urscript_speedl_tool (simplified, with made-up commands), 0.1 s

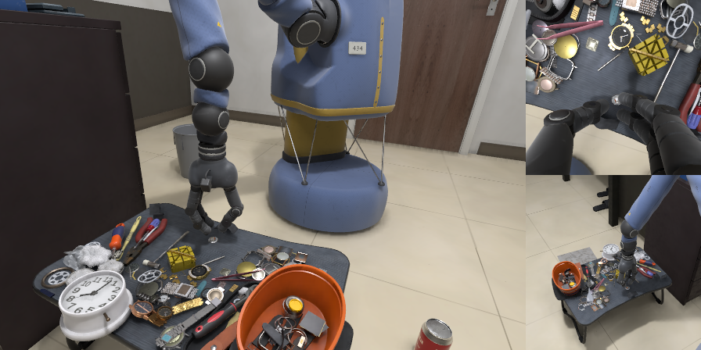R -104 408 616, 0 100 0, -99 0 11, 13, tips 0 -19 176, 15 17 178, -15 17 178. Camera 717, 1 40 91, 100 -3 0

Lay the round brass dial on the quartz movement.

speedl(in_tool([0.103, -0.093, -0.011, 0.00, 0.00, 0.00]), a=5)
rq_move(233)
set_thumb([0.000, 0.000, 0.000])
set_index([0.000, 0.000, 0.000])
set_middle([0.000, 0.000, 0.000])
